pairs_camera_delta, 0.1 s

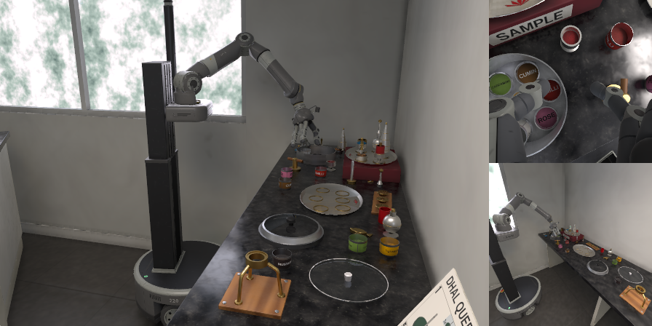R 338 -105 2014, 32 94 -10, -67 15 -73, 59, tips 0 -42 176, 30 123 159, 0 40 178, -30 121 160. Base. Camera 604, -1 -96 -29

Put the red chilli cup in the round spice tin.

position x=+4 y=+15 z=-51 rotation rx=-0.4 ry=-0.4 rz=+0.1 grip=+1 thumb thumb_x=+0 thumb_y=+0 thumb_z=+0 index index_x=+0 index_y=+2 index_z=-2 middle middle_x=+0 middle_y=+0 middle_z=+0 ring ring_x=+0 ring_y=+5 ring_z=-4
